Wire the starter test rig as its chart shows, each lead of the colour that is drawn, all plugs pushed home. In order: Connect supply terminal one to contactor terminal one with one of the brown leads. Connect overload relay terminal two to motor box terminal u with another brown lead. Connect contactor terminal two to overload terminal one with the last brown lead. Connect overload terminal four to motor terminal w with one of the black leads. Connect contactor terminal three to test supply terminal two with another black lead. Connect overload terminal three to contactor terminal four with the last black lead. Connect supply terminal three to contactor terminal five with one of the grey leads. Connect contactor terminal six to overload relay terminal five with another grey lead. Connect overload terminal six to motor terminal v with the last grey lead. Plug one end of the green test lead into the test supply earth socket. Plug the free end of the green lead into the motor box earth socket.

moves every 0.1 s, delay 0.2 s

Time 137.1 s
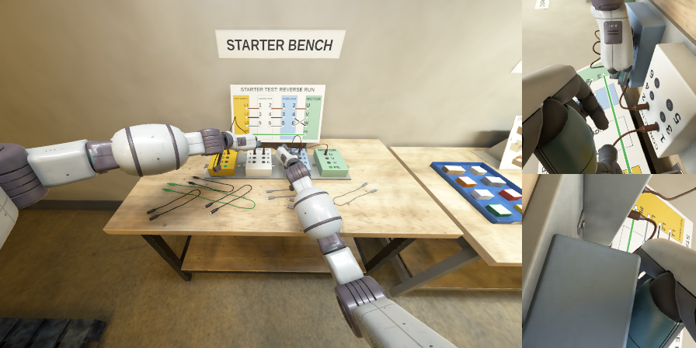C543 R541634441551524582419482556006t523540633i526577635m508555589e567644275 L480611424493553585401506488011t524464633i526419635m509445593e371557310 E500543

R497495496 L473500485501496501500
R495488491t500503499i500497499 L473501486501496501500
R491478485499500500500t500511497i502491497m500500497 L473501486501496501500
R485468480496499501500t501517494i503485494m500499496e520494504 L473501485501496500500
R478460478492498502500t501515494i503487494m500500496e524487513 L473500484501496500500
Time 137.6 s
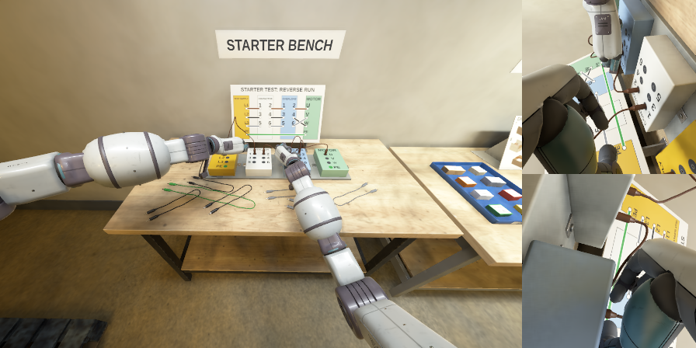C543 R540631439551524583419483555015t525533633i526583635m509554593e568644275 L467610417487551585402505482011t524464633i526419635m509445593e360559300 E500543

R472461476488497504500t499493503i499506503m500500503e516485519 L473501485501496501500
R464465474485497506500t498488505m500501504 L473500486501496501500
R458473473483496507500e499484525 L473503485501496500500e484499479
R454483471483496507500i499503501e499483525 L472501485501496500500e484499478
R452492469483496506500e493486522 L472500486501495501500e485499478
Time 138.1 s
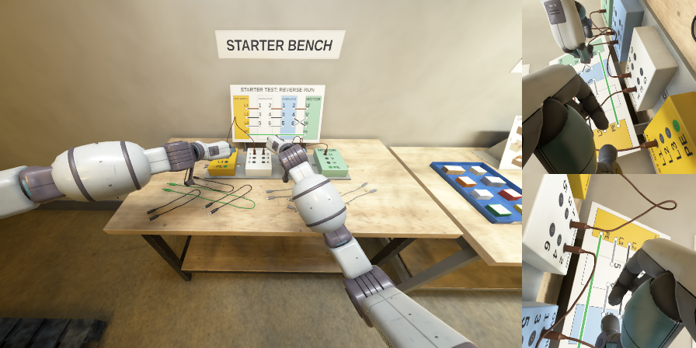C543 R525613426546541579417487555008t524538633i527579635m509554592e574639281 L451610409480550584403505475011t524464633i526419635m509445593e351561289 E500543

R451497468483496506500e492485522 L473501485501496501500
R451496469483496507500e497480526 L473500486501496501500
R452497470483497507500e498477527 L473500486501496500500
R452499470482496507500e497476527 L473501485501496500500
R451499470482496507500e495475528 L473501485501496501500
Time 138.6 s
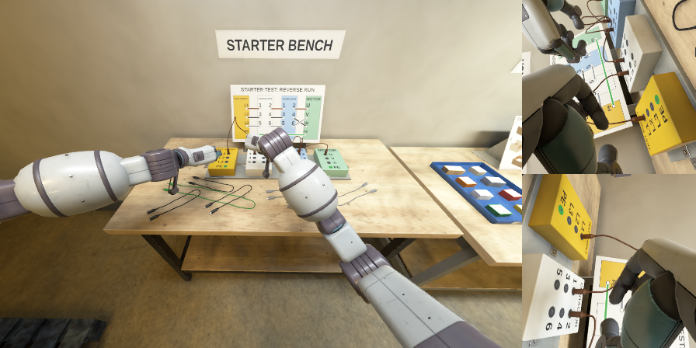C543 R501610410535566567415492552011t524536633i526580635m509555593e573632292 L437610401474548584405505468011t524464633i526419635m509445593e343560277 E500543

R452498470482496507500e492475527 L473500486501496501500
R451499469482496507500e493473527 L473501485501496501500
R451499470483496507500e495470527 L472500485501495500500
R452501470483496507500e485479520 L473500485501496500500
R457507473482496507500e475494509 L474501485501496500500
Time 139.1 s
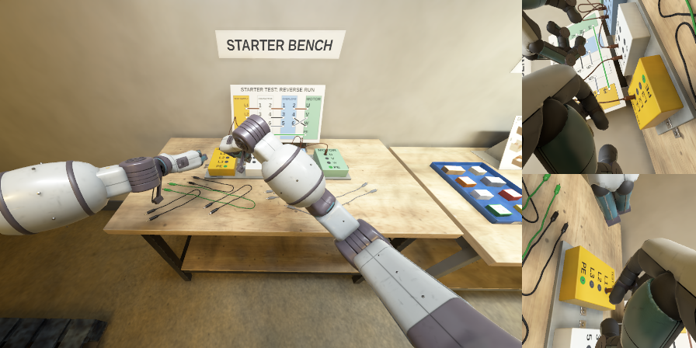C543 R479610396524584549412497548011t524536633i526580635m509555593e570620305 L425610394468546583408504462011t524464633i526419635m509445593e336559265 E500543

R463515477483497507500 L473501486501496501500
R470520483485497506500 L474499487501496501500
R477526487487497506500 L477499488501497501500
R484530491488497505500 L479500489500497500500
R488534493489498505500 L481500490500497500500
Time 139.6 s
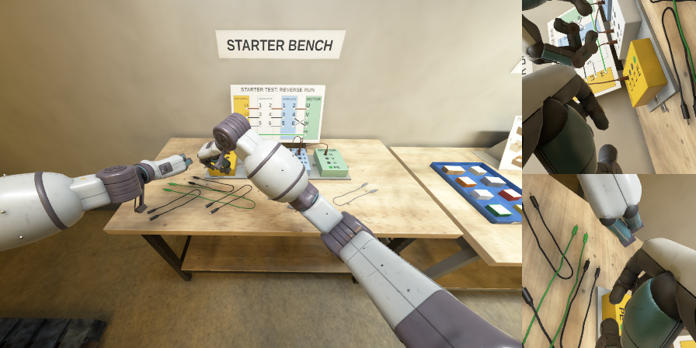C543 R458616383512596525410500544011t524536633i526580635m509555593e560616309 L411610387462544581411505456011t524464633i526419635m509445593e332556253 E500543

R489534494489498505500 L483500490501497500500
R489536494489498505500 L483500491501497501500
R489534495490497504500 L484499491501497501500
R490534495491497504500 L484499492
R493526496493498503500 L487500493500498500500
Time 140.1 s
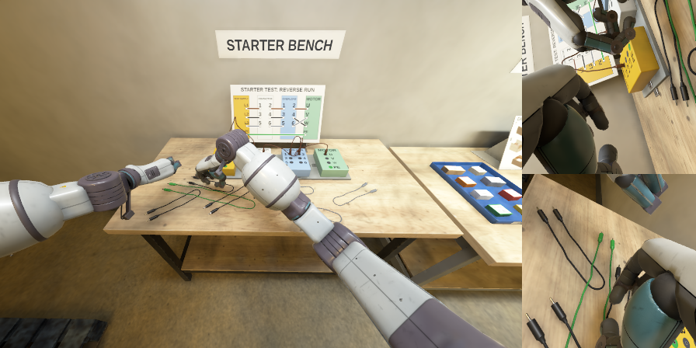C543 R450632378503600505408500540011t524536633i526580635m509555593e555623304 L401610382458543580413505451011t524464633i526419635m509445593e329553245 E500543

L493500497500499500500
R499502500
hold
hold
hold
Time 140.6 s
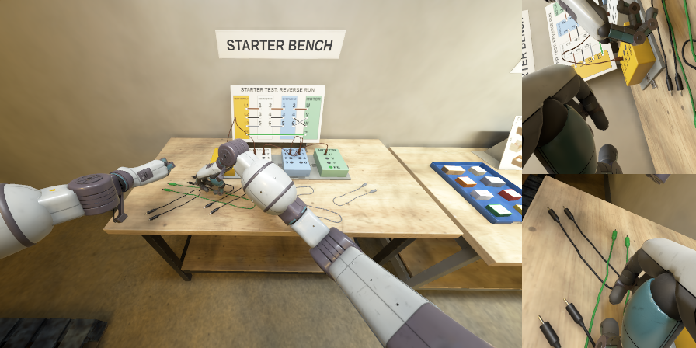C543 R447642376499600495407501537011t524536633i526580635m509555593e552625302 L396609379456543579414505449011t524464633i526419635m509445593e328551240 E500543

hold
R496508491500501500500
R493515482
R492520478499501501500
R494517484500501501500
R497517491
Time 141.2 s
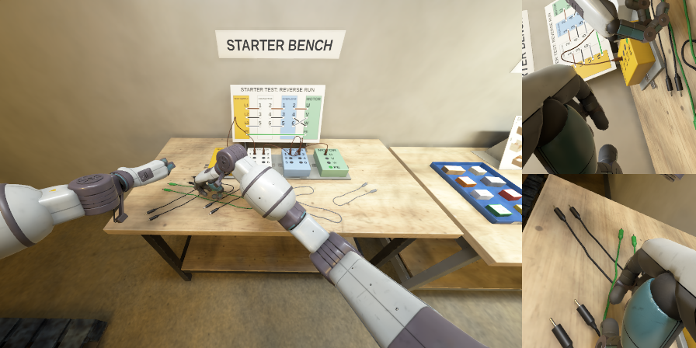C543 R445646371499600495407500538011t524536633i526580635m509555593e552628299 L396610379455543579414505449011t524464633i526419635m509445593e328551240 E500543

R499515496
R500512500 L500500500
R500509500
R500505500
hold
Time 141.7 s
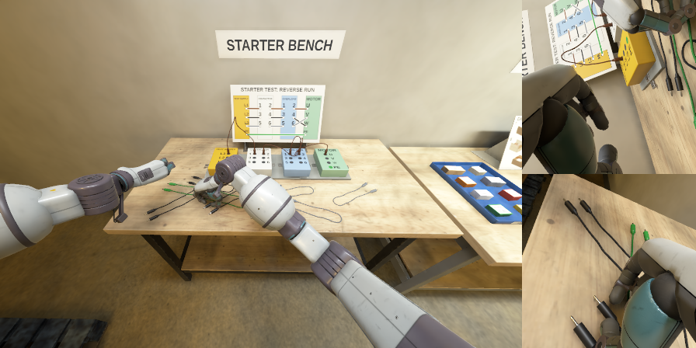C543 R444654368498600495408500539011t524536633i526580635m509555593e553632294 L396609379455543579414505449011t524464633i526419635m509445593e328551240 E500543

hold
hold
R500502500
R500504500
hold
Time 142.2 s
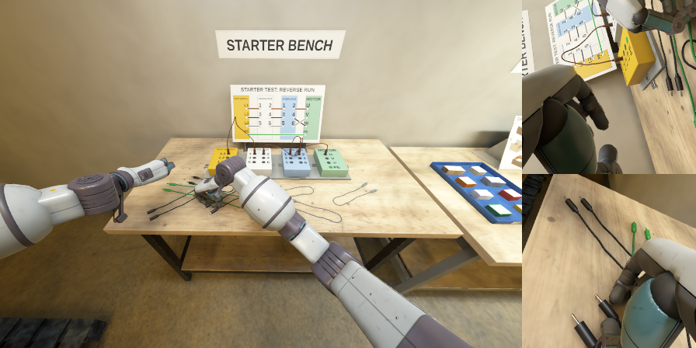C543 R444655368498600495408500539011t524536633i526580635m509555593e553632294 L396609379455543579414505449011t524464633i526419635m509445593e328551240 E500543

hold
hold
Rt500502500i500499500
Rt500505500i500496500
hold
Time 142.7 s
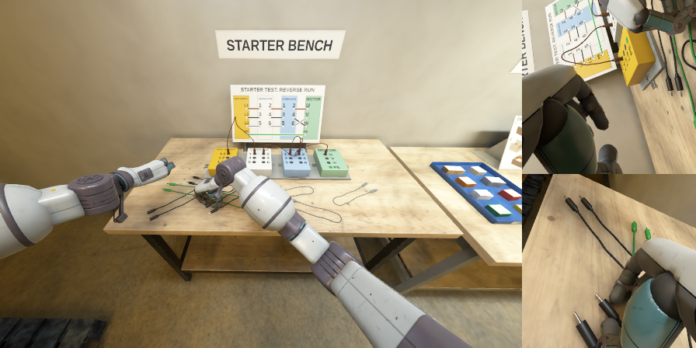C543 R444655368498600495408500539011t524536633i526580635m509555593e553632294 L396609379455543579414505449011t524464633i526419635m509445593e328551240 E500543

Ri500496500
Ri501496500
Rt500499500i500496500
Rt501498500i500501500
Rt501502499i500499499m500500499
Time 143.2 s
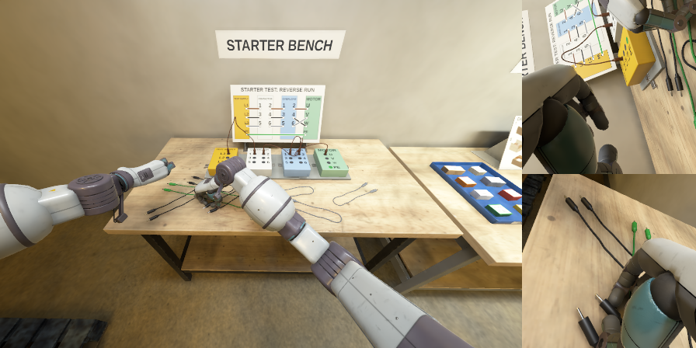C543 R444655368498600495408500539004t524541633i527575635m509555593e553632294 L396609379455543579414505449011t524464633i526419635m509445593e328551240 E500543

Rt501506498i501495498m500499496
Rt501510497i501491497
Rt501508497m500500496
Rt501508498i501494498m500500496
Ri501493498m500500496
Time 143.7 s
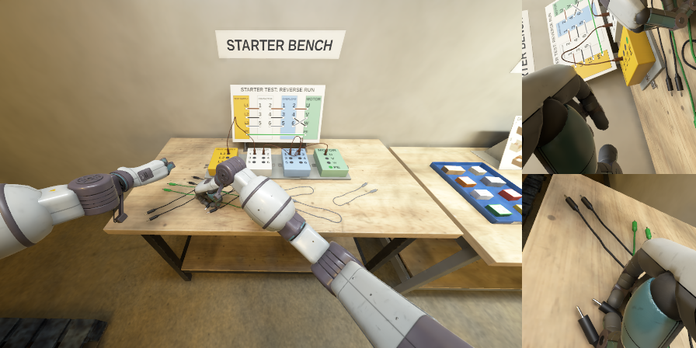C543 R444655368498600495408500539000t524544632i527571633m509554589e553632294 L396609379455543579414505449011t524464633i526419635m509445593e328551240 E500543

Rm500500496
Rt502508497i502492497m500500496
Rt502509497m500500496
R500502500
Rm500501497
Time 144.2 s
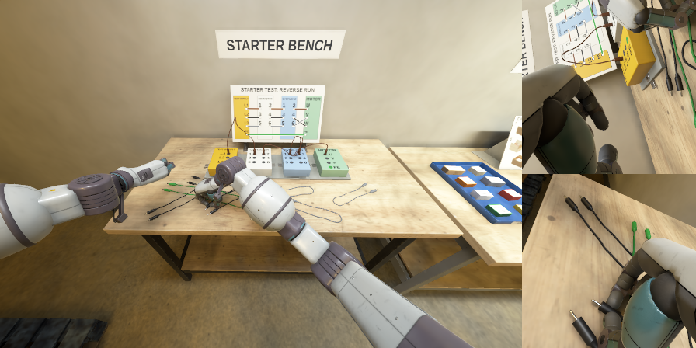C543 R444655368498600495408500539000t524544632i527570634m509554583e553632294 L396609379455543579414505449011t524464633i526419635m509445593e328551240 E500543

hold
hold
R500494500
R500484500
R502470500500501500500t502507497i500493497m500501500
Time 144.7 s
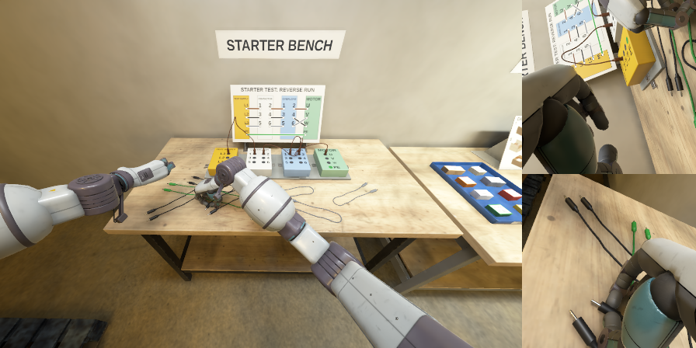C543 R444655368498600495408500539000t524544632i528570635m509555579e553632294 L396609379455543579414505449011t524464633i526419635m509445593e328551240 E500543

R504459500500502500500t502505498i500495498
R506449500500502500500e513477524
R507444500500503500500t502506497i501494497e515472528
R509442500499503499500t502507497e511471527
R507443499499503500500t502508496i501493496e512468528
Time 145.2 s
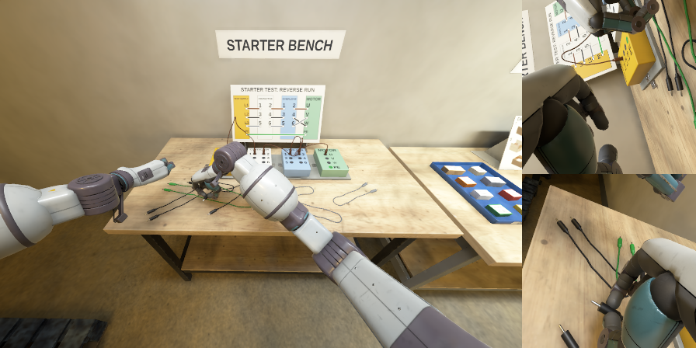C543 R446637368498600496409499541000t524544633i528571635m509556579e555628299 L396609379455543579414505449011t524464633i526419635m509445593e328551240 E500543

R507441500499503500500i501492496e511466529
R508441500499503500500e508466526
R507442499499503500500t503509496i502491496e510461527
R507441500500503500500e512456527
R507444500500503499500e514451527
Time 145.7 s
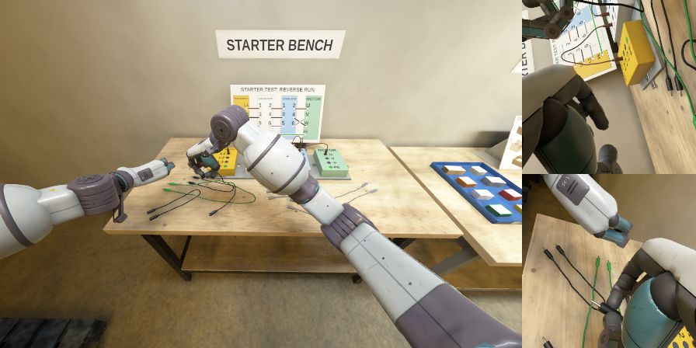C543 R449607367497600495411500546000t524545633i527570635m509556579e560612313 L396609379455543579414505449011t524464633i526419635m509445593e328551240 E500543

R506446499500503500500e508456523
R504448500500503500500e509455521
R503452500499502500500e508456518
R503452500499502500500e505456516
R502454499499502500500e507453515
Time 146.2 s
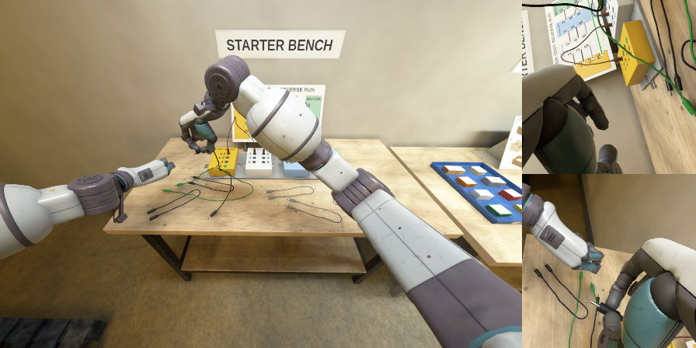C543 R452582367497600496414500551000t524545633i528570635m509556579e566589325 L396609379455543579414504449011t524464633i526419635m509445593e328551240 E500543

R502454500500503500500e505455513
R502452501500503500500e499460510
R501453500e500459508
R501453500500502500500e504453508
R502453500500503500500e502456506
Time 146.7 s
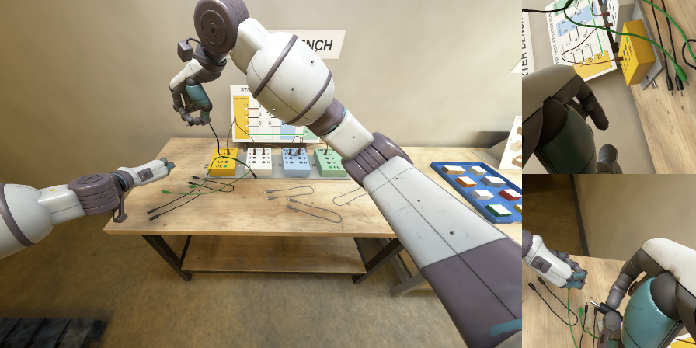C543 R453556367497600495416500555000t524545633i528570635m509556579e568567333 L396609379455542579414505449011t524464633i526419635m509445593e328551240 E500543

R502454500500503500500e497463504
R501456500500502500500e501458502
R501462500500502500500e504459501
R501476500e504474500
R501491500
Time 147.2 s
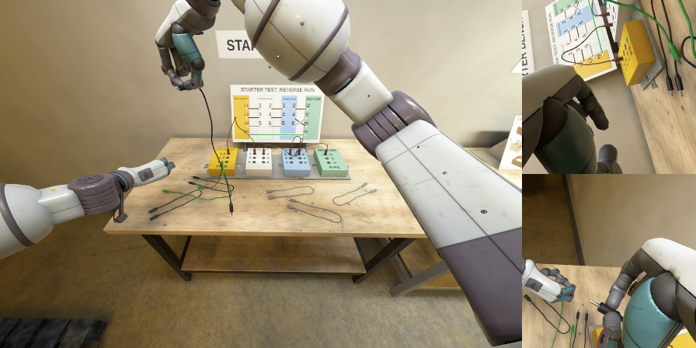C543 R454533367497600495419500558000t524545633i528570635m509556579e568545335 L396609379455543579414505449011t524464633i526419635m509445593e328551240 E500543

hold
hold
hold
hold
hold
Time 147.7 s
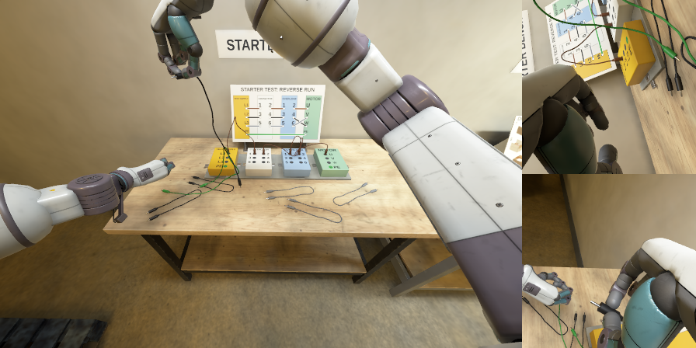C543 R454528367497600495419500559000t524545633i528570635m509556579e569538335 L396609379455543579414505449011t524464633i526419635m509445593e328551240 E500543

hold
hold
hold
hold
hold
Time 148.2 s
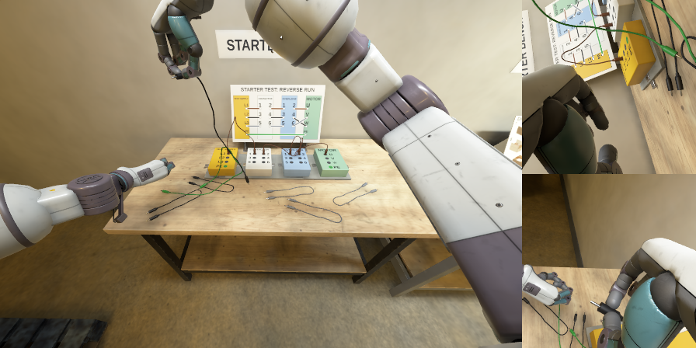C543 R454528367497600496419500559000t524545633i528570635m509556579e569538335 L396609379455543579414505449011t524464633i526419635m509445593e328551240 E500543

hold
hold
hold
hold
hold
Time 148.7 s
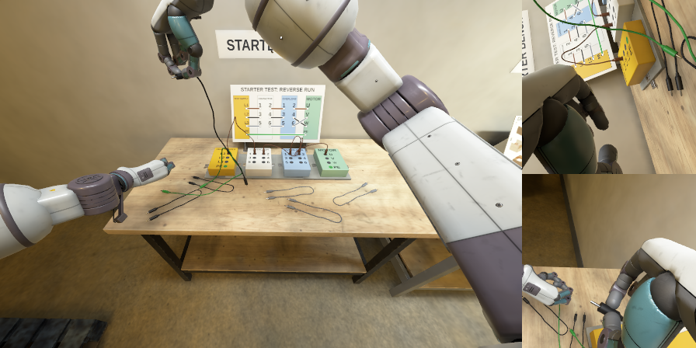C543 R454528367497600496419500559000t524545633i528570635m509556579e569538335 L396609379455543579414505449011t524464633i526419635m509445593e328551240 E500543

Rt504510496
hold
hold
hold
hold
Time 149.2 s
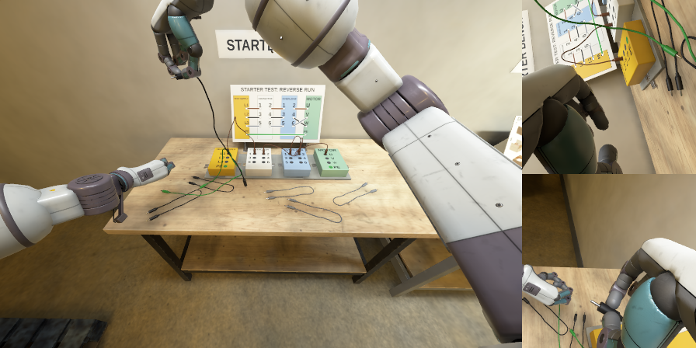C543 R454528367497600496419500559000t525545633i528570635m509556579e569538335 L396609379455543579414505449011t524464633i526419635m509445593e328551240 E500543

hold
hold
hold
hold
hold
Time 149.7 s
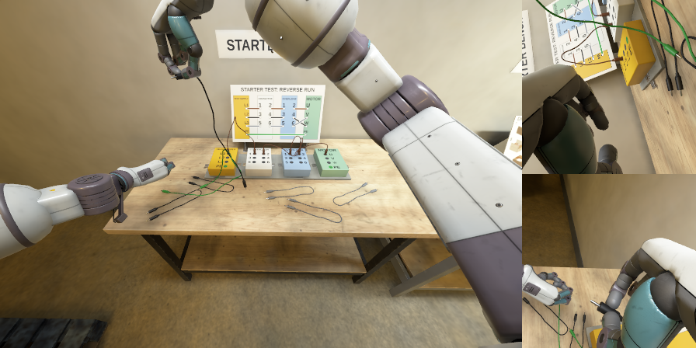C543 R454528367497600496419500559000t525545633i528570635m509556579e569538335 L396609379455543579414505449011t524464633i526419635m509445593e328551240 E500543

hold
hold
hold
hold
hold
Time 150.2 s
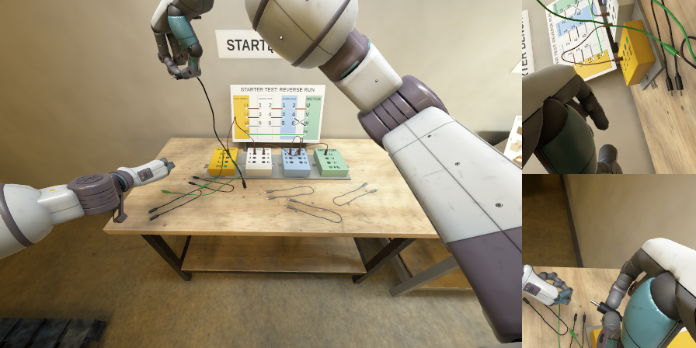C543 R454528367497600496419500559000t525545633i528570635m509556579e569538335 L396609379455543579414505449011t524464633i526419635m509445593e328551240 E500543

hold
hold
hold
hold
hold
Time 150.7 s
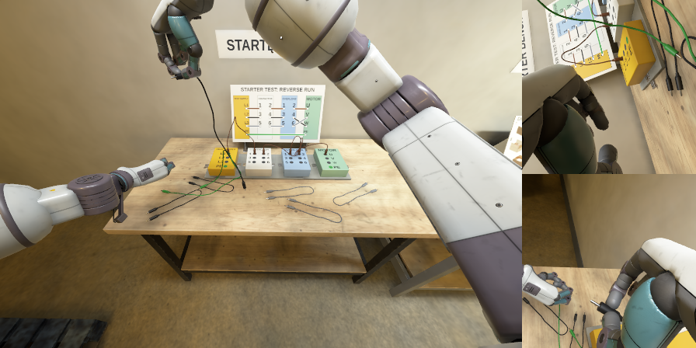C543 R454528367497600496419500559000t525545633i528570635m509556579e569538335 L396609379455543579414505449011t524464633i526419635m509445593e328551240 E500543

hold
hold
R500493500t504511495i501490494
R501485499t504512495i501489494
R502476497
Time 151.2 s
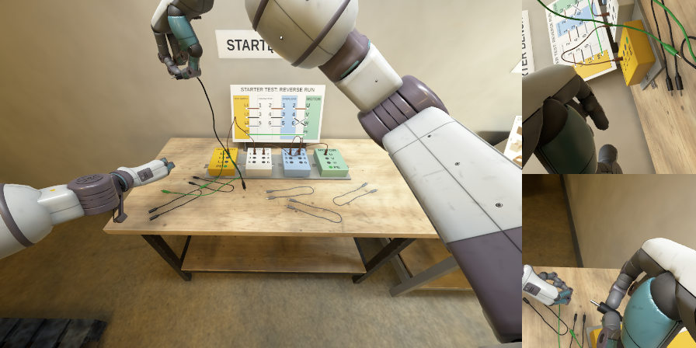C543 R454528367497600496419500559000t525545633i528570635m509556579e569538335 L396609379455543579414505449011t524464633i526419635m509445593e328551240 E500543

R504472496
R505468495e506467496
R506468494t503512494e509462495
R507465493
R507468494500500500500
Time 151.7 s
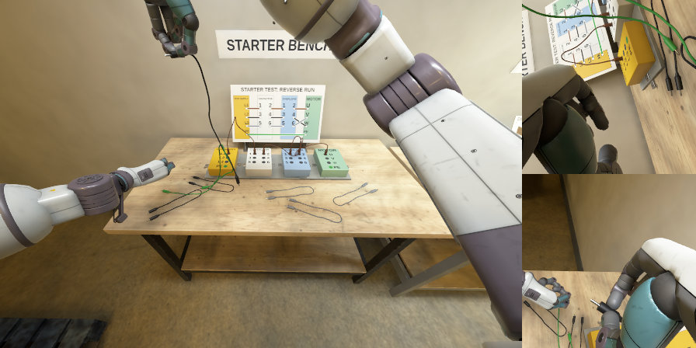C543 R456516366497600495419500559000t526545633i527570635m509556579e569530335 L396609379455543579414505449011t524464633i526419635m509445593e328551240 E500543

R505468495
R504472495
R503483497
hold
R501500500
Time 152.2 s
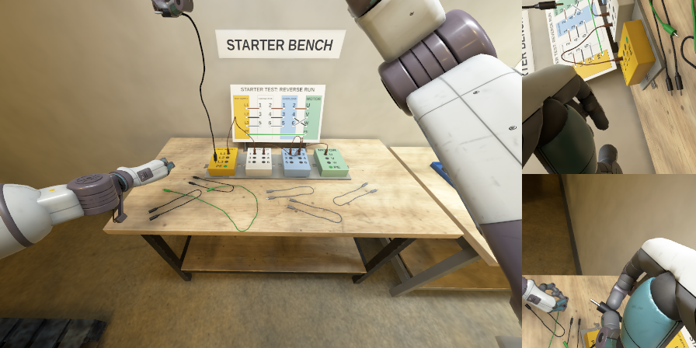C543 R459499362497600496419500559000t526545633i527570635m509556579e569517333 L396609379455543579414505449011t524464633i526419635m509445593e328551240 E500543

hold
hold
hold
hold
hold
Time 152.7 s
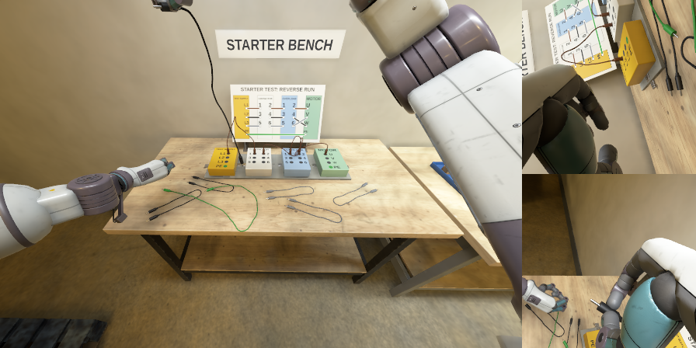C543 R459499362497600496419500559000t526545633i527570635m509556579e569515333 L396609379455543579414505449011t524464633i526419635m509445593e328551240 E500543

hold
hold
hold
hold
Rt501512495
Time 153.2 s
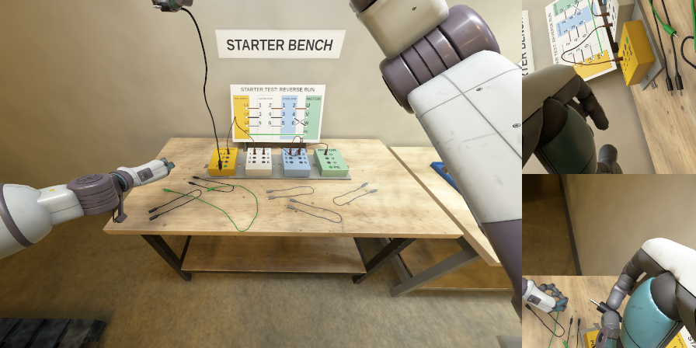C543 R459499362497600496419500559000t526545633i527570635m509556579e569515333 L396609379455543579414505449011t524464633i526419635m509445593e328551240 E500543

hold
hold
hold
hold
hold
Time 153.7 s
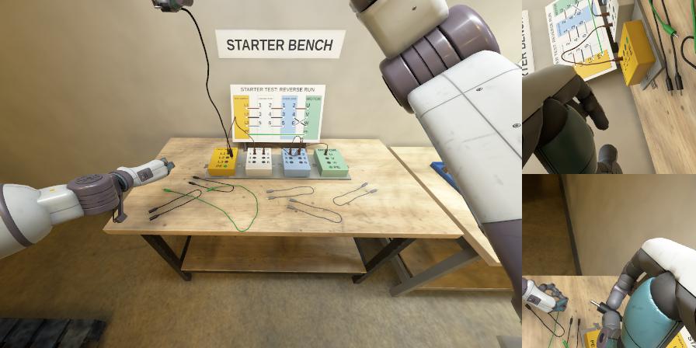C543 R459499362497600496419500559000t525545633i527570635m509556579e569515333 L396609379455543579414505449011t524464633i526419635m509445593e328551240 E500543

hold
hold
hold
hold
hold
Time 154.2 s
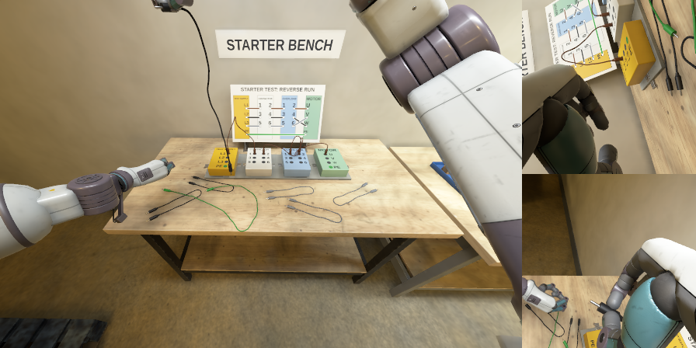C543 R459499362497600496419500559000t525545633i527570635m509556579e569515333 L396609379455543579414505449011t524464633i526419635m509445593e328551240 E500543

hold
hold
hold
hold
hold
